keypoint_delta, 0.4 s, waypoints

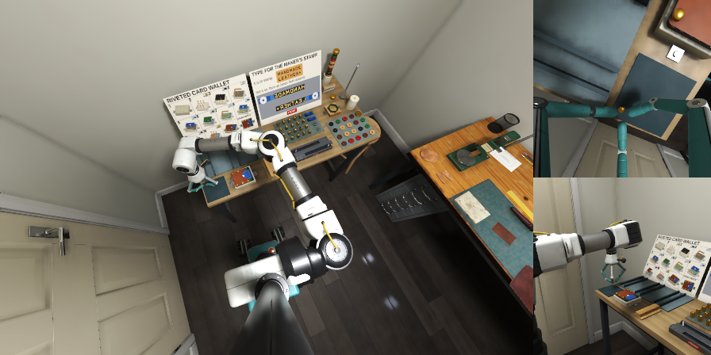R -324 962 325, 0 100 0, 31 0 -95, 18, tips 0 -15 167, 13 8 167, -14 8 167. Camera 968, 0 93 36, 100 0 0

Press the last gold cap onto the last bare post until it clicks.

R500508500501500500501500500t500500500i500500500m500500500
